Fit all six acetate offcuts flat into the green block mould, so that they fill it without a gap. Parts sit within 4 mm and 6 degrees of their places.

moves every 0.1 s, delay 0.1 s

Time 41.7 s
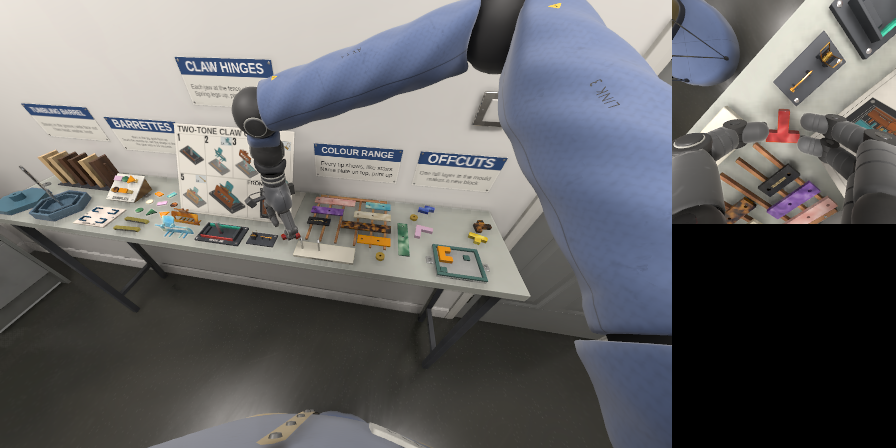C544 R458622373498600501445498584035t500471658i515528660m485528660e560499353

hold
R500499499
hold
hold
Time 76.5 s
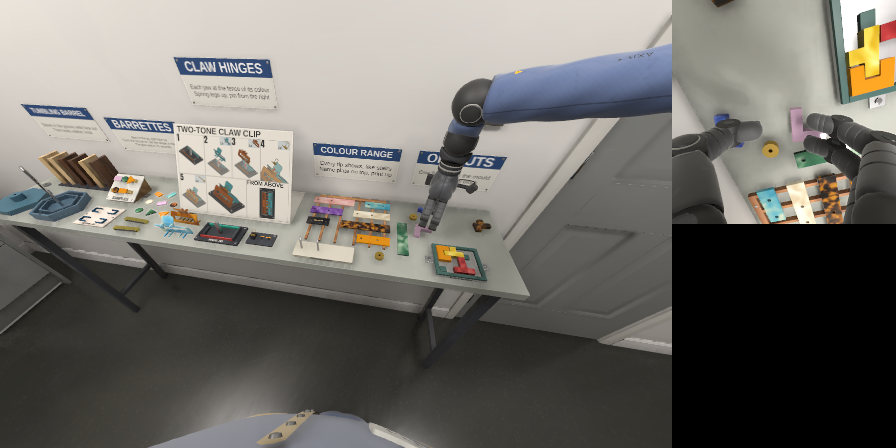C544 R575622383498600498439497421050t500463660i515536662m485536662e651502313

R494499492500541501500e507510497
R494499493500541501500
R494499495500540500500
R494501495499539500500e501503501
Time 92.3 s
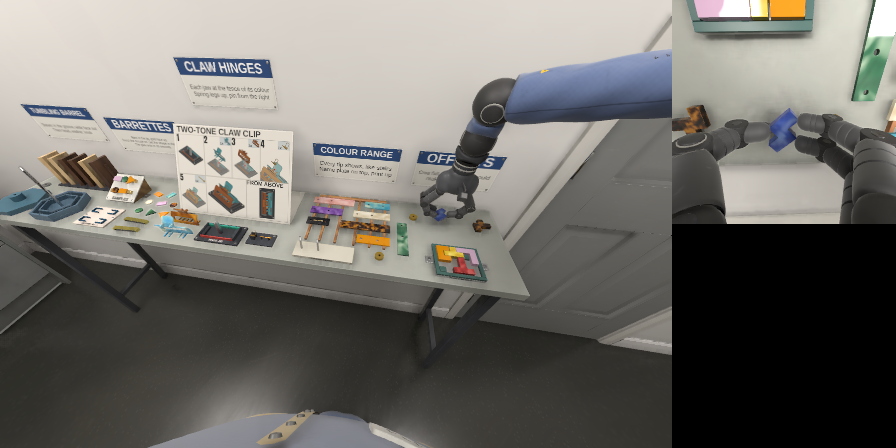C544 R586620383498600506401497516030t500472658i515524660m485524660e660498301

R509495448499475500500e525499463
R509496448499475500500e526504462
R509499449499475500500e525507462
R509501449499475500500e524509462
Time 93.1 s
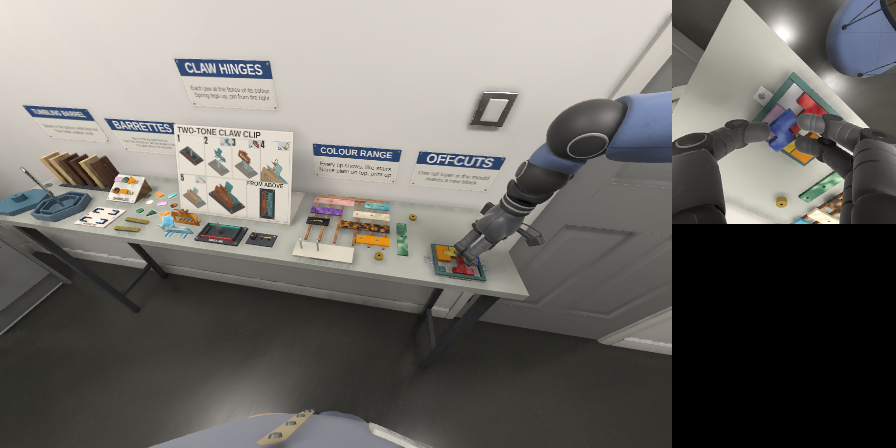C544 R594620344494600505413497452030t500472658i515524660m485524660e677502273

R500505492499496500500
R499502497
hold
R499498499
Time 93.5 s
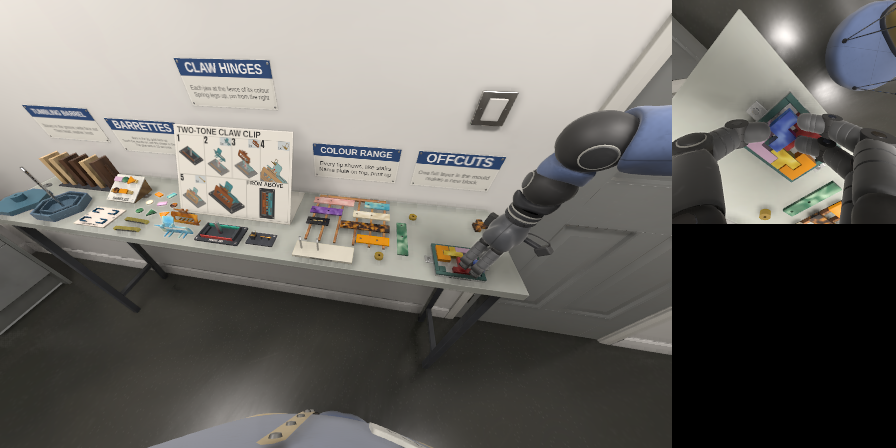C544 R594623339493600504417496444030t500472658i515524660m485524660e679504270

hold
hold
R499500499500499500500
R498501498500498500500
R498502499
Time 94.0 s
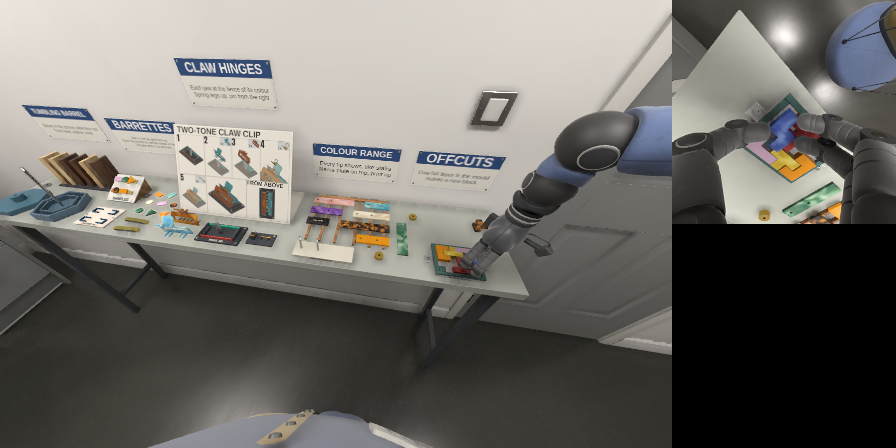C544 R594623339493600503418496443030t500472658i515524660m485524660e679504271

R498503499
R499503499
R499502499
R499501499
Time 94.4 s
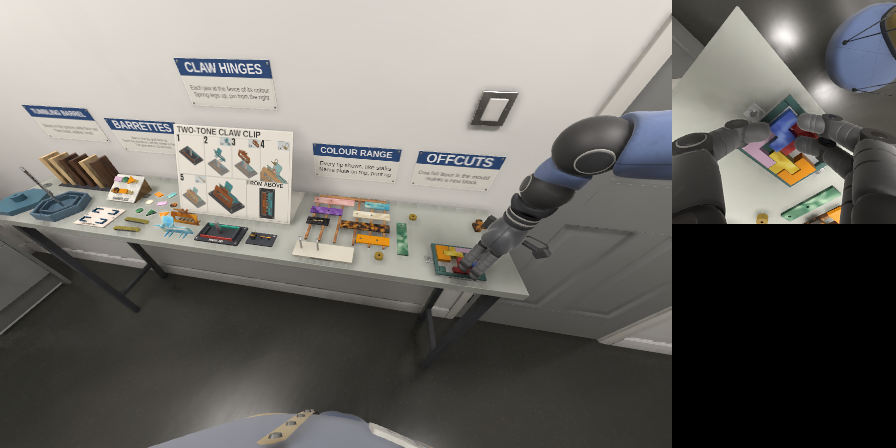C544 R594625339493600503418496443030t500472658i515524660m485524660e679505271

R499501499
hold
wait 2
Rt500502499i500499500m500499500
Rt500499500i500499500m500499500
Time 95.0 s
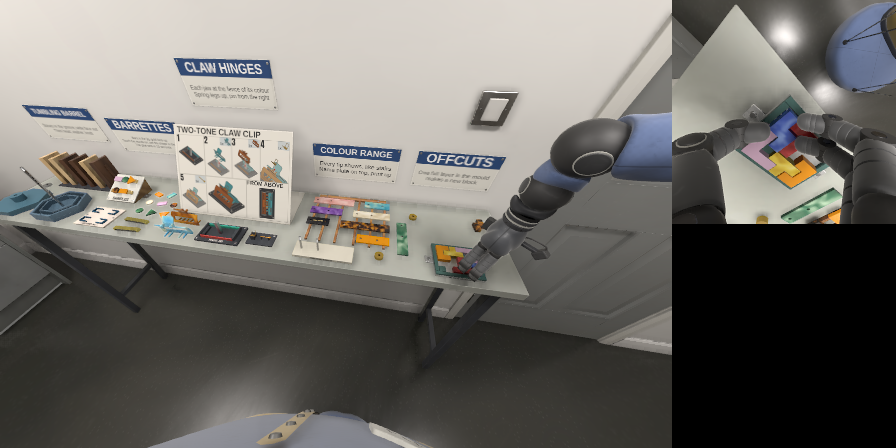C544 R594625339493600503418496443030t500472658i515524660m485524660e679506271

Rt500498500i500502500m500502500
Rt500497500i500503500m500503500
Rt500493500i500509500m500509500
Rt500492502i500510502m500510502
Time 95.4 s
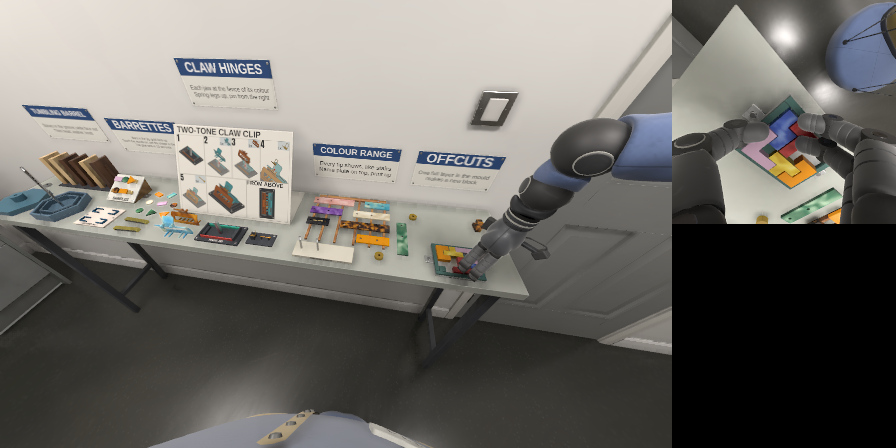C544 R594625339493600503418496443033t500471658i515526660m485526660e679506271

hold
Rt500497502i500504502
Rm500502501
Rm500502501
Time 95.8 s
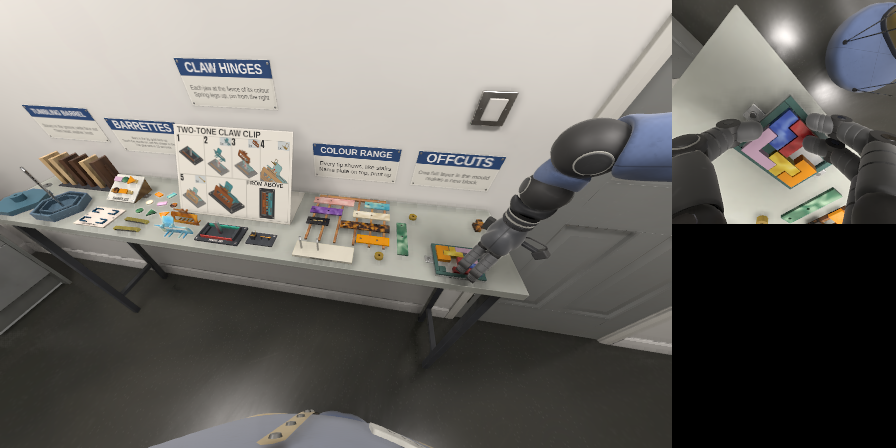C544 R594625339493600503418496443050t500463661i515536662m485535662e680506271

hold
R499498499m500502501
R499497499
R499496499m500502500
R500494501m500500499
R501490504500502500500
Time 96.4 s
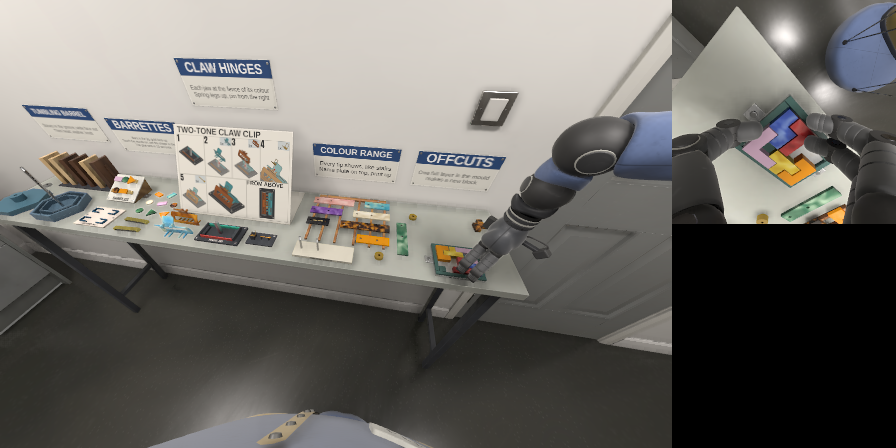C544 R594624339493600503418496443051t500463661i515536662m485537663e680506271

R505489510499505500500m500499500
R511489518499509499500e498495502
R517491528498514499500e497496506
R521492536498517499500e495497511
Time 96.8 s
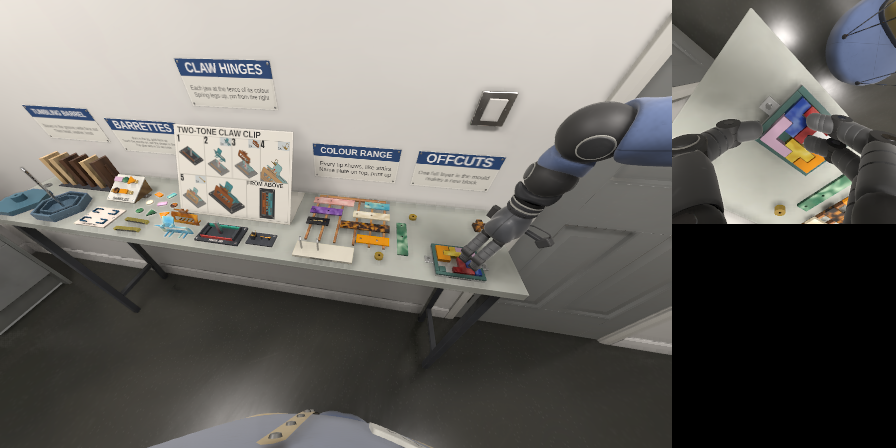C544 R598620345493600503412495452050t500463661i515536662m485536662e679504271

R523495541498519499500e493498515
R525496543498521499500e492499517
R526498543499521499500e491500519
R526500542499520498500e490501521
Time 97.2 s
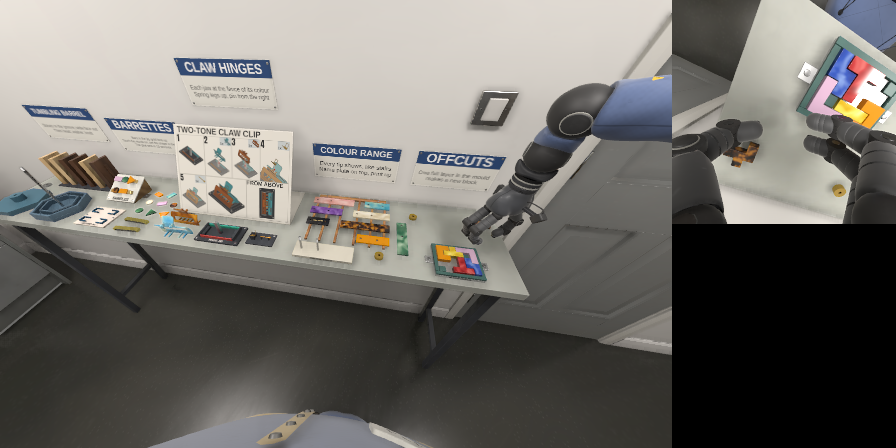C544 R611619366494600500401494484050t500463661i515536662m485536662e674502280

R522503538499518498500e490503522
R518505531500515498500e492505519
R513506522500511498500
R507507512500507499500
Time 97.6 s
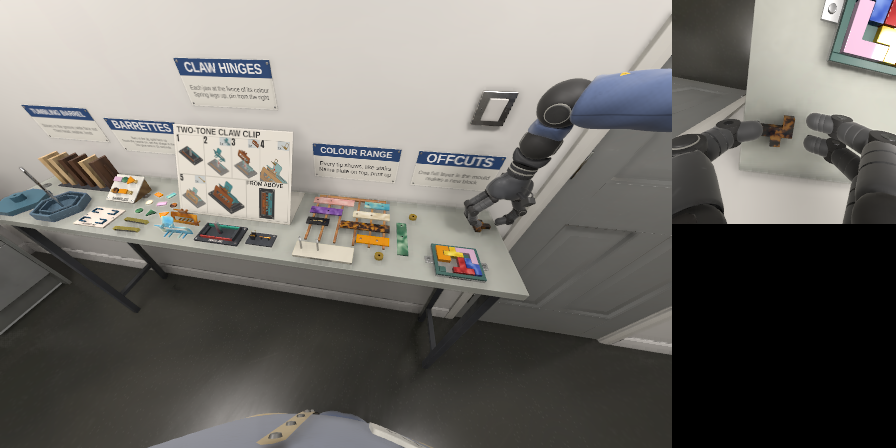C544 R619621379496600499400496506050t500463661i515536662m485536662e671502287

R503506505501503499500
hold
hold
hold
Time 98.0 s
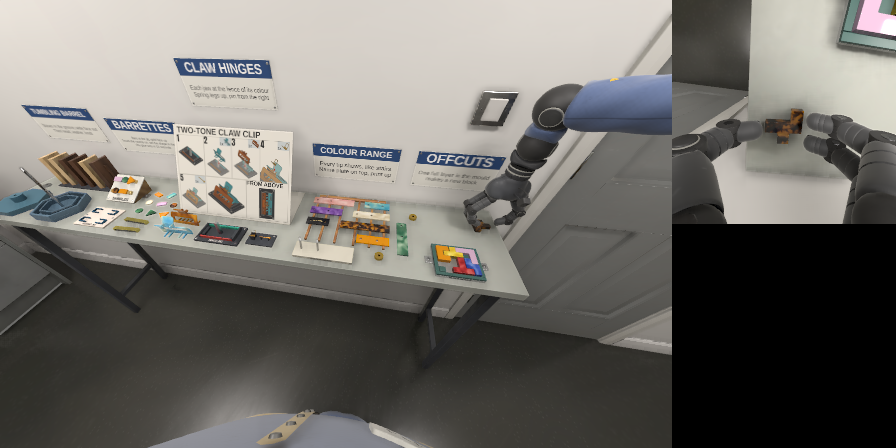C544 R621624382496600499401497510050t500463661i515536662m485536662e670504289

hold
R498500500
R498503501
R499507500
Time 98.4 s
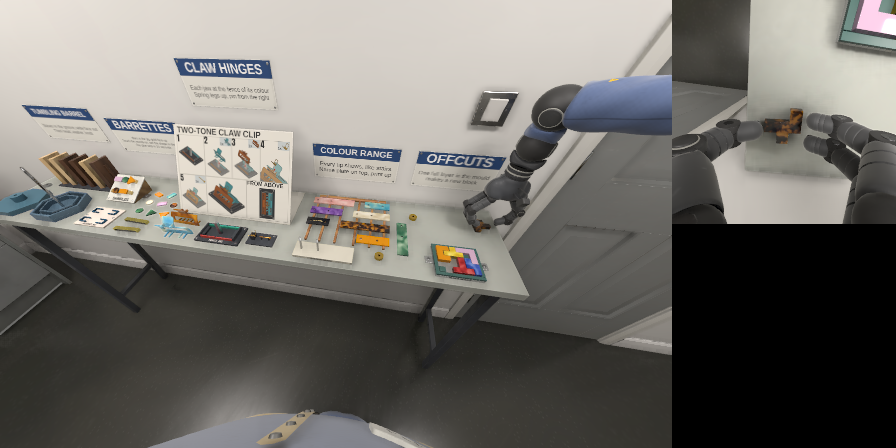C544 R621625382497600499401497510050t500463661i515536662m485536662e670504290

R499509500
R499508499
R498505499
hold
